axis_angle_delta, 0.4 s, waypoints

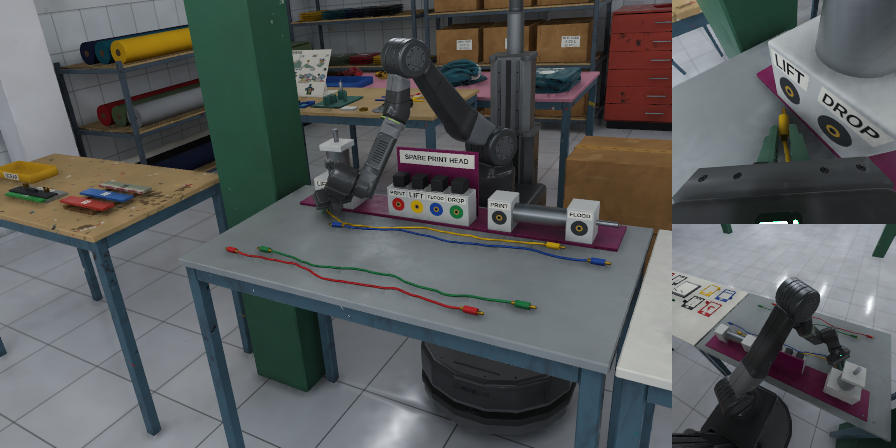R 403 -406 18, -43 -60 -67, -81 58 0, 14. Base. Camera 1736 579 684, -75 -53 -40, -54 83 -11

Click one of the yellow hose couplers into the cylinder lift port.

position: 1.3 -0.6 2.9; rotation: 0.01 0.00 -1.00 12.3; gripper: 0.0
base: 0.0 0.0 0.0
